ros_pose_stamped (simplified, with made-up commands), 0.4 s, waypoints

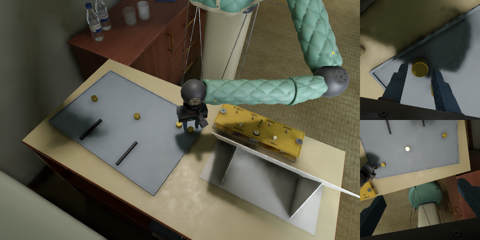R 736 -80 1364, 0 0 -100, 0 -100 0, 110. L 709 223 867, 0 0 -100, 69 -72 0, 37. Camera 1184 457 1660, -49 -30 -82, -53 85 1
right_pose: {position: {x: 0.7359, y: -0.0802, z: 1.3643}, orientation: {x: 1.000, y: 0.000, z: -0.001, w: 0.001}}
right_gripper: {position: 0.1100}
left_pose: {position: {x: 0.7095, y: 0.2226, z: 0.8675}, orientation: {x: -0.928, y: -0.372, z: 0.002, w: 0.000}}
left_gripper: {position: 0.0375}

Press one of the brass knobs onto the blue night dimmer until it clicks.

right_pose: {position: {x: 0.7359, y: -0.0801, z: 1.3645}, orientation: {x: 1.000, y: 0.000, z: -0.001, w: 0.001}}
left_pose: {position: {x: 0.7097, y: 0.2224, z: 0.8445}, orientation: {x: -0.928, y: -0.372, z: -0.002, w: 0.000}}
